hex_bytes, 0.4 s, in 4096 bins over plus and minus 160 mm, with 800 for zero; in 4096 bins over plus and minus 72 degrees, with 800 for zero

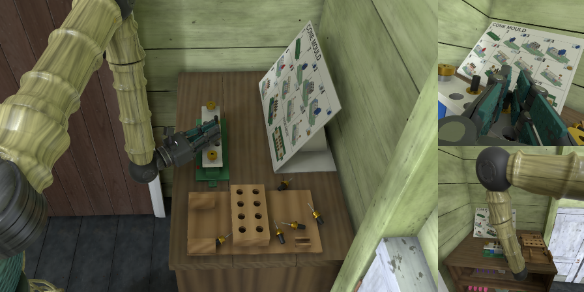R -18 924 898, 84 -12 53, 53 0 -85, 12. Base. Camera 1852, 0 74 67, 100 0 0

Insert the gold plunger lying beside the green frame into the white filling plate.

8008008008007F5807EF4800800800
